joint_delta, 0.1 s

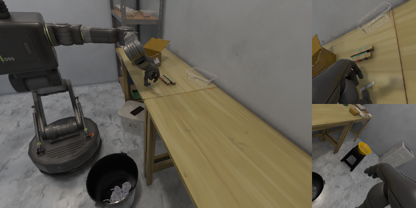R joints 123 13 -80 94 -103 98 -101, 503 30 1056, 0 0 -100, 100 0 0, 96, tips 15 -12 123, 21 106 124, 4 106 125, -13 107 122, -28 104 102. L joints 101 71 -88 88 60 -115 123, 455 560 863, 0 0 -100, 40 -92 0, 17, tips 17 -24 106, 17 -69 107, 6 -44 74, -10 -40 65, -21 -39 59. Torso joints 174. Camera 1034 240 1240, -68 42 -61, 48 87 6

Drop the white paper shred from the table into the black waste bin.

R497500499501499498501500 L533486446472532501545501t500500500i499498501m500500501r500500501l500500501 T502
